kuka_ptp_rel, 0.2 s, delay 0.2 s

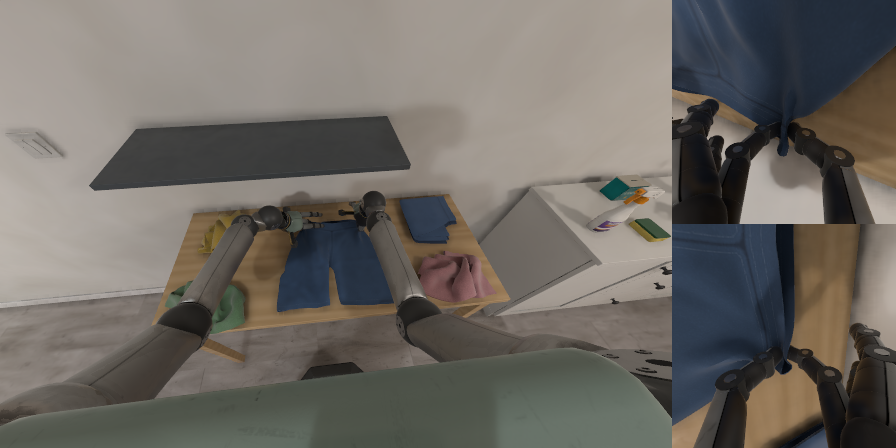R joints 23 -5 -3 71 4 -69 0, 695 -159 41, 42 7 -91, 91 -2 42, 0, tips 0 -10 146, 23 78 145, 0 6 148, -23 87 142. L joints 30 10 -24 66 -41 -44 -25, 695 67 48, 47 -35 -81, 7 93 -36, 0, tips 0 11 145, 23 -78 145, 0 -6 148, -23 -79 145. Torso joints 829. Base. Head -6 52. Camera 130 -7 768, 61 -6 -79, -10 -99 0

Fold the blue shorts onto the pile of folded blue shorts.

R: PTP_REL {A1 1.27, A2 -0.03, A3 0.16, A4 -2.25, A5 -0.14, A6 1.24, A7 0.04}
L: PTP_REL {A1 1.10, A2 -0.47, A3 -0.22, A4 -2.25, A5 0.56, A6 0.90, A7 -0.82}
L: GRIP(0.1)
